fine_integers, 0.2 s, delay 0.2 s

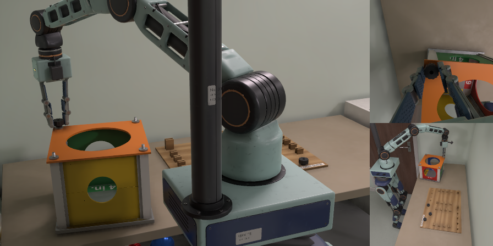R 607 328 240, 2 0 -100, 18 -98 0, 30. Base. Camera -793 415 696, 89 -30 -33, -33 -94 -2
60731,32806,24050,31266,2862,286,3047,0,0,0

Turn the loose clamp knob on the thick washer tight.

60415,32850,23941,29088,-11841,-36,25,-12,12,4
